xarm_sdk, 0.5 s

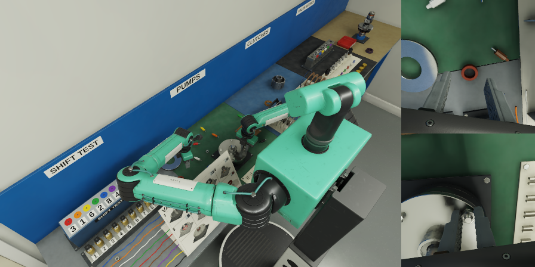R 418 -193 74, 0 0 -100, -99 -15 0, 17. L 546 133 140, 0 0 -100, -94 34 0, 45. Base. Camera -68 572 1273, 47 -42 -77, -69 -73 -2
right.set_servo_cartesian([417.6, -193.3, 74.0, 180.0, 0.1, -81.5])
right.set_gripper_position(132)
left.set_servo_cartesian([545.7, 132.9, 140.4, -179.9, 0.2, -109.9])
left.set_gripper_position(351)
base.move(0.0, 0.0, 0.0)

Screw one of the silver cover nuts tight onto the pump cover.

right.set_servo_cartesian([418.0, -192.6, 74.3, 179.9, 0.0, -92.4])
right.set_gripper_position(0)
left.set_servo_cartesian([545.9, 133.1, 140.1, -179.9, 0.2, -109.9])
base.move(0.1, -0.2, 0.0)
